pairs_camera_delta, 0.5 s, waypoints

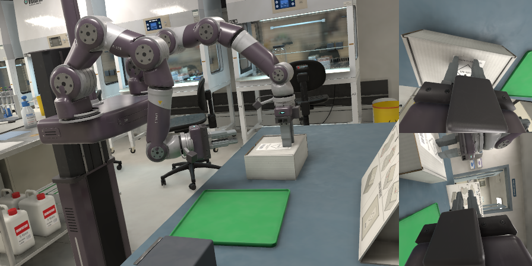R 97 11 1165, 99 -16 7, -14 -96 -23, 14. L 291 27 1297, 15 96 23, -39 27 -88, 33. Base. Camera 461, -14 -96 -23

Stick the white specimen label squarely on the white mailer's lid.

R: position x=+2 y=+1 z=-1 rotation rx=+0.0 ry=+0.1 rz=+0.0 | L: position x=-2 y=+1 z=+1 rotation rx=+0.2 ry=-0.1 rz=+0.2 grip=+1 | base forward=+0 left=+0 turn_left=+0.0
